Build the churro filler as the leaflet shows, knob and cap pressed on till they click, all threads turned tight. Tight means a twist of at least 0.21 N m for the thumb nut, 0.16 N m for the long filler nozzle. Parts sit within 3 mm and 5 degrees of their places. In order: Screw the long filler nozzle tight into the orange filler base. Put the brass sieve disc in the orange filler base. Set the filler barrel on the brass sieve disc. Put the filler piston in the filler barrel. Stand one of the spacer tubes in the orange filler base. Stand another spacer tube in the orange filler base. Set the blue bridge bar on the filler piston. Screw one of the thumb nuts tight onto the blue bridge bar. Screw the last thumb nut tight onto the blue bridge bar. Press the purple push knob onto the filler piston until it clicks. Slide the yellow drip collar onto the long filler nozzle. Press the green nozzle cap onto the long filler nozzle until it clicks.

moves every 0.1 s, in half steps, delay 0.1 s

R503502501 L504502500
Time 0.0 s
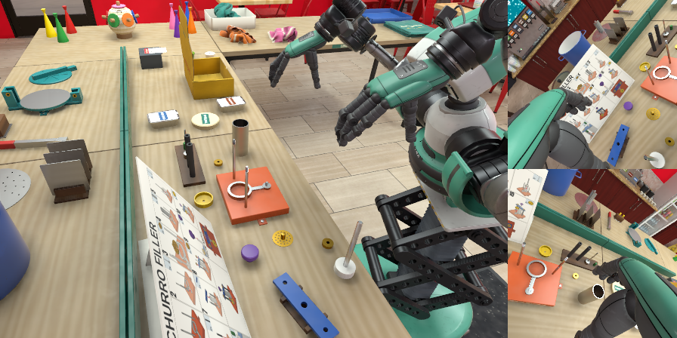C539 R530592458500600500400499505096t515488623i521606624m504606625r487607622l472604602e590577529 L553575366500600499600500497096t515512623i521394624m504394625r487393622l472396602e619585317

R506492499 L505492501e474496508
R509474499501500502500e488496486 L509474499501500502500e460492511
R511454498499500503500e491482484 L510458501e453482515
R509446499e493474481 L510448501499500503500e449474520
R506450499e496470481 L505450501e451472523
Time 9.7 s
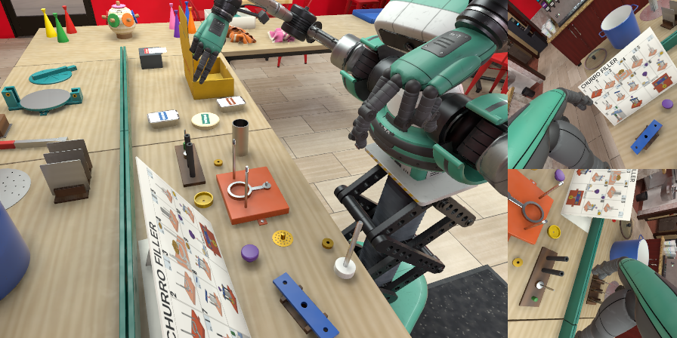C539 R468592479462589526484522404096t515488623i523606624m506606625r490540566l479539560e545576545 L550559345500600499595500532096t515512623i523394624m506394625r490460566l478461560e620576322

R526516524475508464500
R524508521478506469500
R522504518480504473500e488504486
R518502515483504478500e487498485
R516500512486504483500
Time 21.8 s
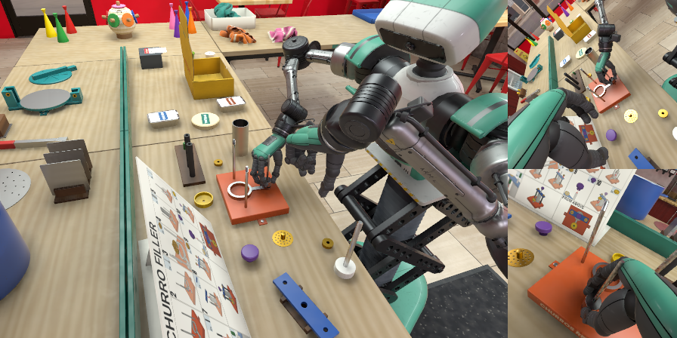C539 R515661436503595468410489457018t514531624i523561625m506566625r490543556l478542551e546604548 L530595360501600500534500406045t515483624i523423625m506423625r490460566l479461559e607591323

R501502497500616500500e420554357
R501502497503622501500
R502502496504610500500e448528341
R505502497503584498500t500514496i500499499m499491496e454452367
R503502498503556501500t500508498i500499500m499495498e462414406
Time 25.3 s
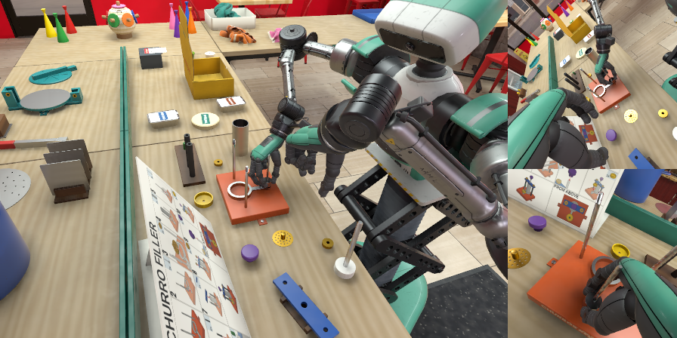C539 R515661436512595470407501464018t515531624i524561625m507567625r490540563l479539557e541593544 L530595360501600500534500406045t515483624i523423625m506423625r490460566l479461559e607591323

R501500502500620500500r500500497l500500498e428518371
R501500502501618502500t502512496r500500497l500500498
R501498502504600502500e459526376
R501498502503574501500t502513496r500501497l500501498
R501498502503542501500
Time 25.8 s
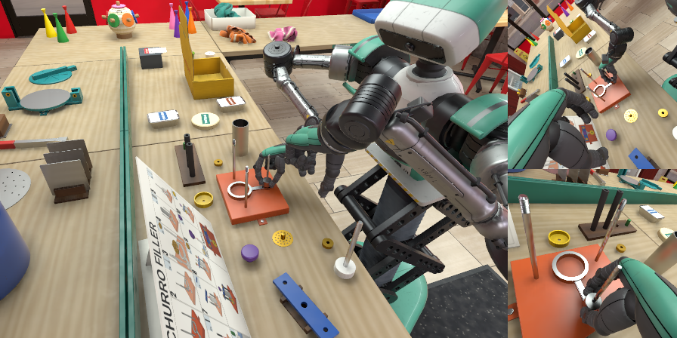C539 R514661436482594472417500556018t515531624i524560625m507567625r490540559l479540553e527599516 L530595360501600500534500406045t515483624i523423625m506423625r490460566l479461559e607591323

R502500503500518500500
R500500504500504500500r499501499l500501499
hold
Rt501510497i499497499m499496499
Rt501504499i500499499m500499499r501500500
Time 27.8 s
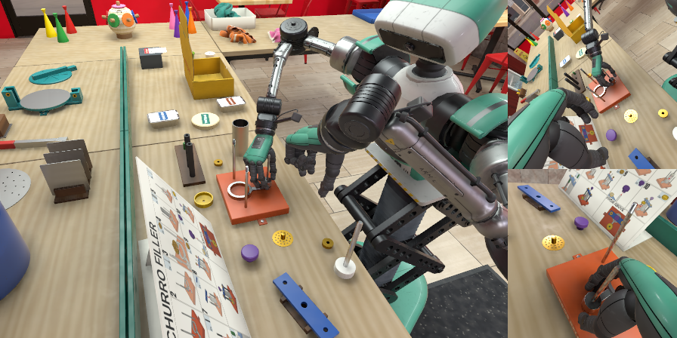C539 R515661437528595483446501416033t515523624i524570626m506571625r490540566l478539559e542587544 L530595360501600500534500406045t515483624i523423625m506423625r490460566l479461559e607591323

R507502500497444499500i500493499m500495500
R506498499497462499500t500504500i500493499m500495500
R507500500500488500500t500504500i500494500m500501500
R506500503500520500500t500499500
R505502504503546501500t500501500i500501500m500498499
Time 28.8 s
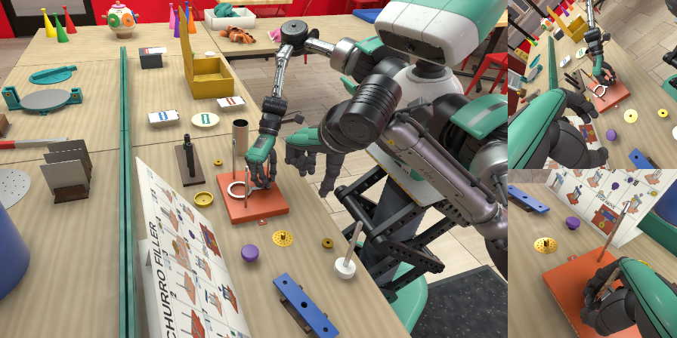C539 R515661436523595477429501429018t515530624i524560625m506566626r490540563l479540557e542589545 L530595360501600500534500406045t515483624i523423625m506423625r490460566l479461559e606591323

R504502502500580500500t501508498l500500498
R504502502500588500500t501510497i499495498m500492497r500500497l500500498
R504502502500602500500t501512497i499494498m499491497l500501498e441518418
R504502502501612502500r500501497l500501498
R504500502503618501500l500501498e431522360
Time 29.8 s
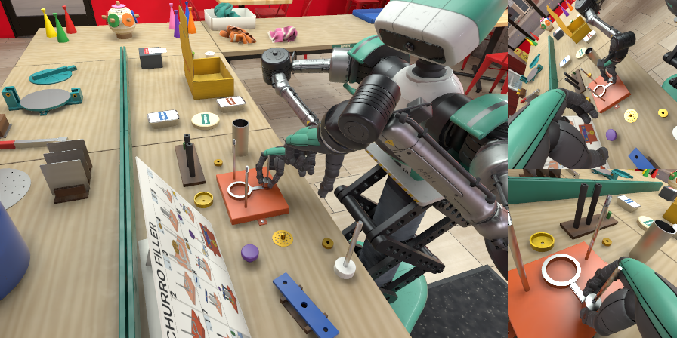C539 R514661436477594476428500570018t515529624i524559625m506566626r490541557l478541552e526601511 L530595360501600500534500406045t515483624i523423625m506423625r490460566l479461559e607591323

R504500502500472500500t500499500i500502500m500501500
R502502503500442500500t500498500i500502500m500502500
R502502503500412500500t500498500i500502500m500502500e528468597
R502500503500392500500t500494500i500509500m500505500r500500502l501500502
R502500503500382500500m500503499
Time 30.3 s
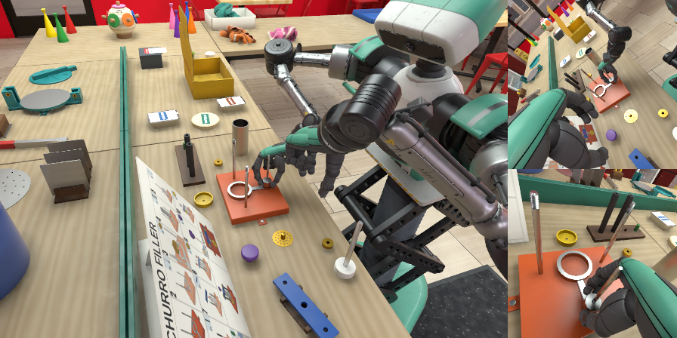C539 R514661436491595469405500531025t515526624i524563625m506569626r490541558l478540553e528597522 L530595360501600500534500406045t515483624i523423625m506423625r490460566l479461559e607591323

R502500503500384500500t500497500m500501499r500501504l501498503e561484601
R502500503497398499500r500500504l501498503e544476565
R501498502497412499500l500498503
R501500502497422499500l500500502e502470499
R500498500497430499500r500500502
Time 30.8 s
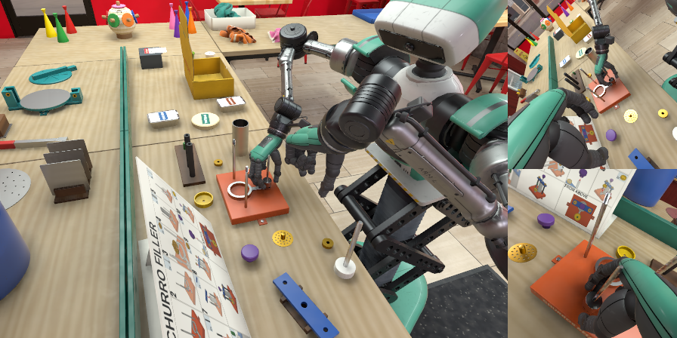C539 R515661436519595475417501444034t514522624i524571625m506571625r490541563l479538557e542591545 L530595360501600500534500406045t515483624i523423625m506423625r490460566l479461559e607591323

R498498501497438499500l500500501
R500500500498442501500r500500502l500500501e476510470
R502500499498442501500t501505500i500495500m500495500l500501501
R507502500497440499500
R507500500497450499500t500505500i500494500m500495500
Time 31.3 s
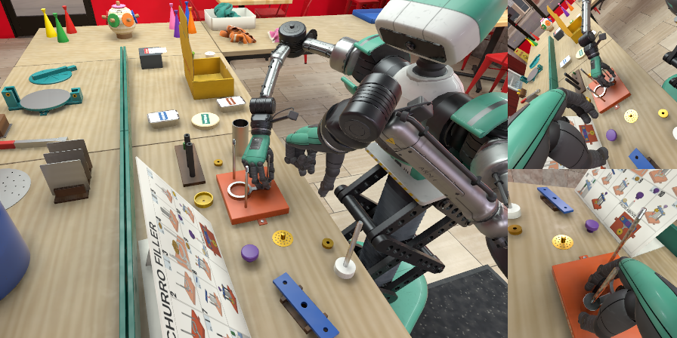C539 R515661437530595487458501409029t515525624i524568626m506569625r490541566l478539559e541589543 L530595360501600500534500406045t515483624i523423625m506423625r490460566l479461559e607591323

R506500499498472501500t500504500i500494500m500499500
R505500501500502500500t500504500i500494500
R505502504500532500500t500499500i500494500m500501500
R505502504503552501500t500499500i500494500
R504502502503560501500t500504499i499498499m500498499
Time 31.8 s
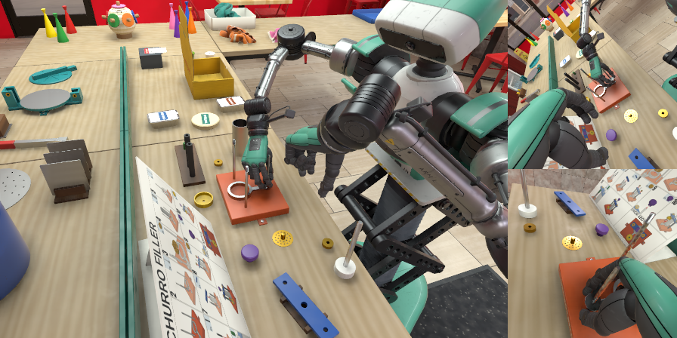C539 R515661437530594487461500408022t515527625i524560626m506568626r490541566l478539559e540591542 L530595360501600500534500406045t515483624i523423625m506423625r490460566l479461559e607591323

R504502502501562502500t501510498i498496498m500495498r500500498l501500499e500498500
R504502502500562500500t501515496i498495497m499492497r500500497l501500497
R504502502500568500500t501512497
R504502502500574500500i499494498r500500497l500500497
R504500502501582502500t501512497i499493498m500492498r499500497
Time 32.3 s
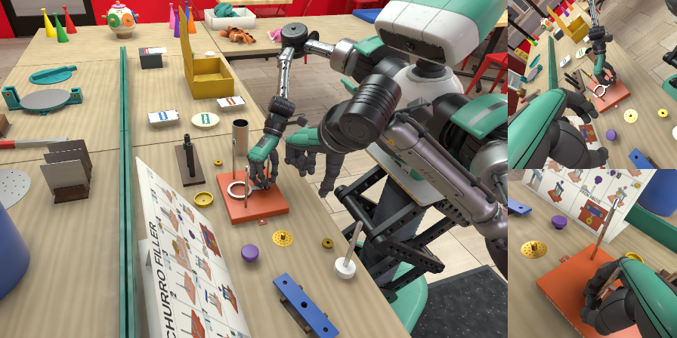C539 R515661436519595473418501443018t515531624i524559625m506567625r491541563l479539556e543591546 L530595360501600500534500406045t515483624i523423625m506423625r490460566l479461559e607591323

R504500502501594502500l500500498e451516438
R502500503500608500500m500491497r500500497l501501498
R501500502500616500500l501501498e428520375
R502500503503618501500
R504500502503602501500t500513496i499495498r500501498l500501498e455528374
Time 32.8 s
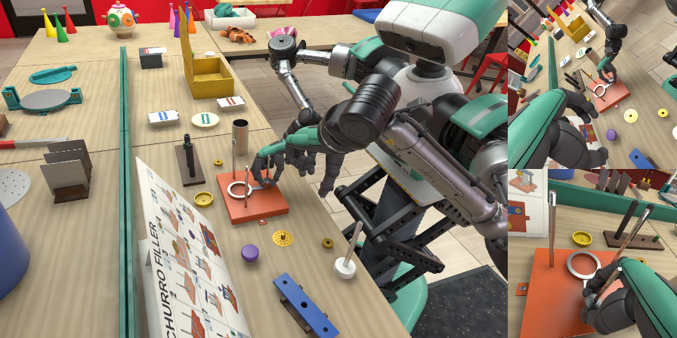C539 R514661436491594468404501529017t515530624i524558625m506567625r490541559l479540553e532596530 L530595360501600500534500406045t515483624i523423625m506423625r490460566l479461559e606591323

R504500502503580501500
R505498504501548502500
R505498504500520500500r499501498l499501499
R505498504500504500500
hold
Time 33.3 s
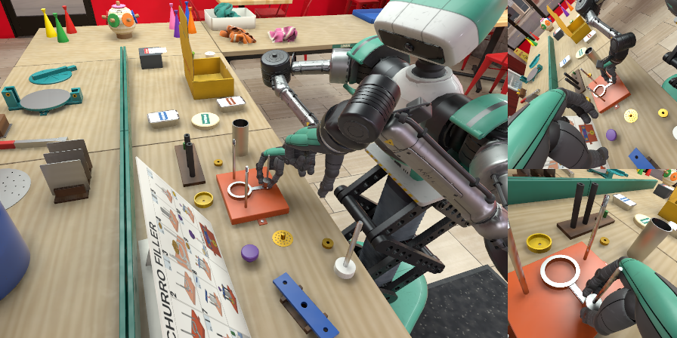C539 R514661436477594477429500571017t515530624i524558625m506567625r490542556l478542551e525602510 L529595360501600500534500406045t515483624i523423625m506423625r490460566l479461559e606591323

Rt501512497i499496499m500493498r500501500
Rt500505498i499498499m500497499
R505500504500498500500t500499500i500500499m500500499r500499500
R503500505500482500500t500499500i500501500m500501500r500499500
R503500505500460500500t500499500i500501500m500501500
R503500505500428500500t500498500i500502500m500502500e518470580
R502500503500400500500t499496500i500503500m500504500
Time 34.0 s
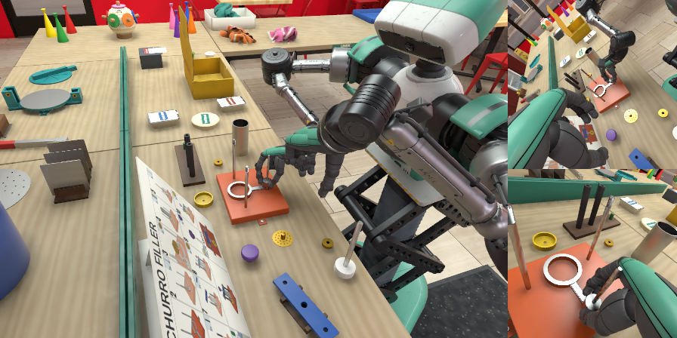C539 R514661436480595474421500562021t515528624i524560625m507568625r490542556l478542551e526601514 L530595360501600500534500406045t515483624i523423625m506423625r490460566l479461559e607591323

R502500503500384500500t500494500i500511500m500505500r500499504l500500503e554470630
R502500503500380500500t500496500i499509500m500502500l501499504
R505498504498388501500m500499500r500499507l501498506e557478587
R502498503497402499500l501499503e536472551
R502498503497412499500r500500504
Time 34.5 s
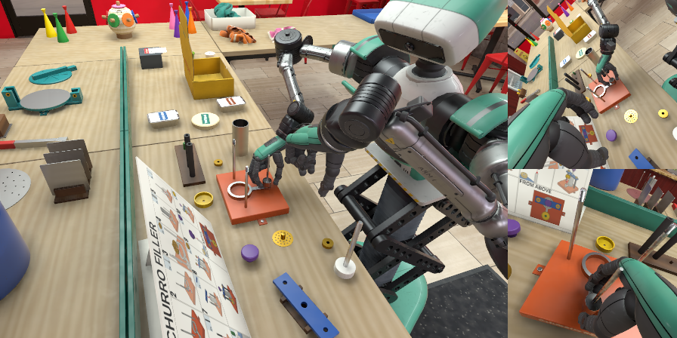C539 R515661436510595470404501474034t515523624i524570625m507572625r490541561l478541555e539594541 L530595360501600500534500406045t515483624i523423625m506423625r490460566l479461559e607591323

R501500502496422500500r500500502l500500502e499468498
R501496502495432503500r500500502
R499496503497438502500
R500498500498440501500t500503500i500499500m500498500l501499502e475518473
R502500499498440501500t500505500i500497500m500495500
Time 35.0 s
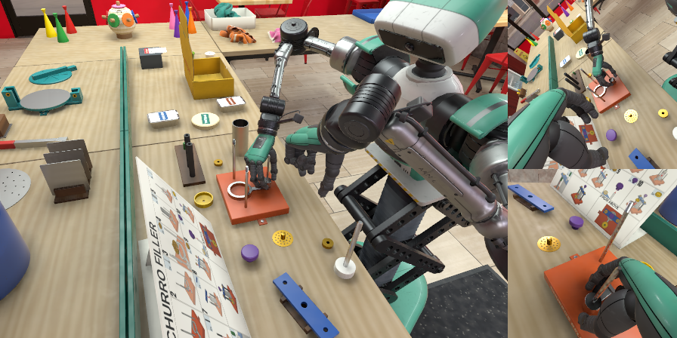C539 R515661437527595482441501420033t515522624i523571625m507571625r490540566l478540558e542587544 L530595360501600500534500406045t515483624i523423625m506423625r490460566l479461559e606591323

R504502500497442499500t500505500m500495500
R504498500497460499500t500505500i500496500m500495500
R507498500497486499500t500504500m500495500
R506500503500518500500t500499500i500496501m500499500
R505502504503544501500i500496500
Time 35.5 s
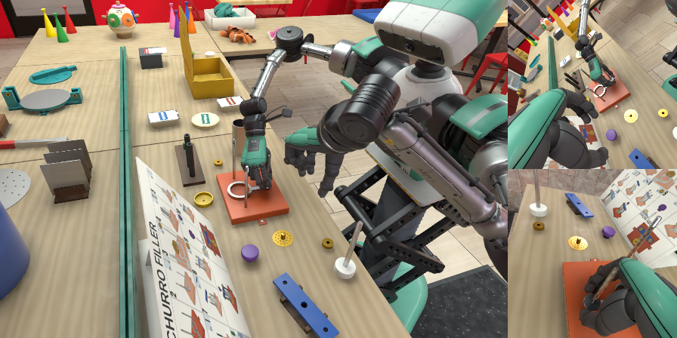C539 R515661437532594491475500403024t515528625i523566625m507566626r490540566l479539560e539592541 L529595360501600500534500406045t515483624i523423625m506423625r490460566l479461559e606591323

R506502503503558501500i500495500
R506502503501562502500i500494500
R505502501500562500500t500502500i500499500m500497499
R505502501500564500500t501507499i500499499m499495498r500500499l500500499
R504504502500572500500t501513497i499497498m499492497r500500497l500500497
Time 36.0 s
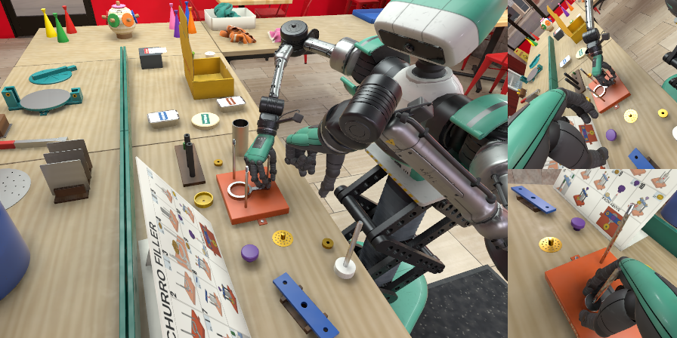C539 R515661436525595479434500425023t515527625i524561626m507567626r490540566l479539560e542589545 L530595360501600500534500406045t515483624i523423625m506423625r490460566l479461559e606591323

R504502502500578500500t501514496i499494498m499490497
R503502501501586502500m500491497r500500497l501500497
R503502501501600502500i499493498m500490497r500500497l501501498e441516418
R503500501500612500500t501513496i499494498l501501498
R503500501500618500500r500500497l500500498e431520364
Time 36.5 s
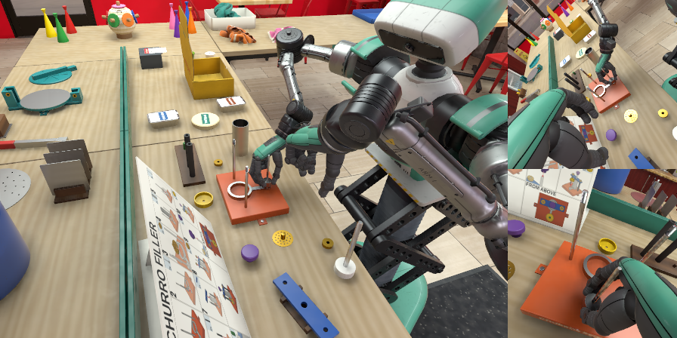C539 R515661436504595468401500488018t515530624i524560625m507566626r490540562l479540556e537594539 L530595360501600500534500406045t515483624i523423625m506423625r490460566l479461559e606591323

R504500502503612501500l500500498
R504498502503592501500i499496499r500501497l500500498
R504500502502566499500t501509498i499497499m500495498r500500499e482524425
R504498502500534500500t501502500i500499500m500499500r500500501l500500501
R504498502500504500500t500499500i500501500m500501500
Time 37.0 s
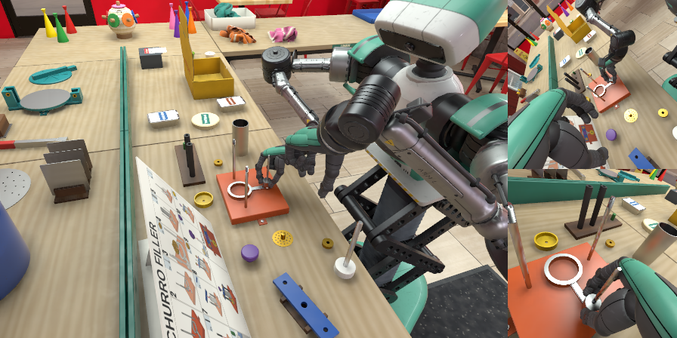C539 R514661436478594476426500567018t514529624i524560625m507566626r490540558l479540553e526601511 L530595360501600500534500406045t515483624i523423625m506423625r490460566l479461559e607591323

R504500502500474500500t500499500i500502500m500501500
R502502503502446499500t500498500i500502500m500502500
R502502503502414499500t500498500i500502500m500502500e525468596
R502502503500392500500t501495500i500507500m500505499r500500502l500500501
R504500502497382499500t501495500i500508500m500503499l500500502
